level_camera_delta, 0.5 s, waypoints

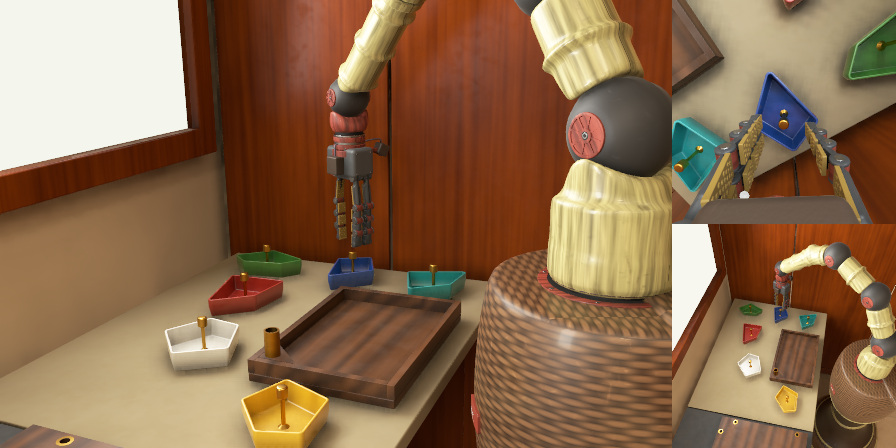R 20 413 1468, 0 100 -1, -59 1 80, 54. Base. Camera 517, -1 26 97, 100 3 0

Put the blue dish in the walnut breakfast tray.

R501506500501498500500 B500500500
